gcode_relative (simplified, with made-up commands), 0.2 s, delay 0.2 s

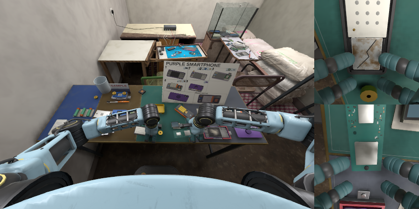R 339 -196 8, 2 1 -100, 99 10 2, 37, tips 19 -27 111, 19 26 111, -19 26 111, -19 -26 111. L 339 26 -2, 0 0 -100, 99 -17 0, 26, tips 19 21 109, 19 -21 109, -19 -21 109, -19 21 109. Base. Head 0 55. Camera 125 -1 594, 57 0 -82, 0 -100 0

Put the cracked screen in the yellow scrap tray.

T1 G91 G1 X0.0 Y0.0 Z0.0 A0.0 B0.0 C0.0 S37.3
T2 G91 G1 X0.0 Y0.0 Z0.0 A0.0 B0.0 C0.0 S19.1
T2 M100 (thumb) 0.0 -3.2 -0.6
T2 M100 (index) 0.0 3.3 -0.7
T2 M100 (middle) 0.0 2.6 -0.6
T2 M100 (ring) 0.0 -3.2 -0.6
